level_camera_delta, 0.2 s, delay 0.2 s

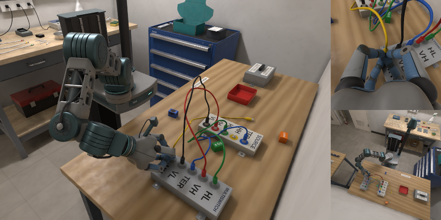R 22 529 470, 70 63 34, -1 49 -87, 0, tips 0 -17 154, 15 0 154, 0 1 151, -13 0 157. Base. Camera 583, 1 58 81, 100 -2 0

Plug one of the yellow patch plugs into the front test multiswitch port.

R460469507495499501534t500491504i512500504m500524507r488500501 B500500501
